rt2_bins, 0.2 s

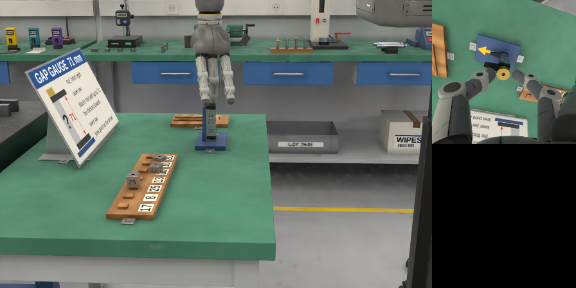R 521 -60 990, 0 0 -100, -19 98 0, 30, tips 0 -27 176, 30 124 157, 0 25 178, -30 125 157. Base. Camera 441 1365 1298, 5 -95 -30, -100 -5 -1

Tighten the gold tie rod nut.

0 127 127 128 127 128 215 206 128 128 128 128 128 128 128 128 128 128 128 128 128 128 128
